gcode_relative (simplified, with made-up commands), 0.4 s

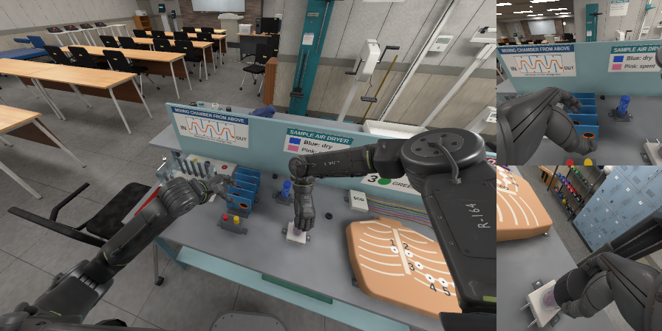R 435 -167 136, 1 1 -100, -99 -17 -1, 48, tips 15 8 105, 18 69 105, 3 68 105, -10 63 102, -23 64 91. L 461 82 237, 11 -59 -80, -98 -17 0, 55, tips 13 -6 105, 20 -73 105, 5 -74 105, -8 -34 56, -18 -33 50. Base. Camera 136 6 692, 70 5 -71, 7 -100 0

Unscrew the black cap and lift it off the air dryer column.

T1 G91 G1 X0.6 Y-0.5 Z0.7 A-0.4 B0.1 C46.6 S33.4
T1 M100 (thumb) -1.6 1.2 -0.9
T2 G91 G1 X-0.3 Y0.7 Z0.1 A0.0 B0.0 C0.0 S55.8
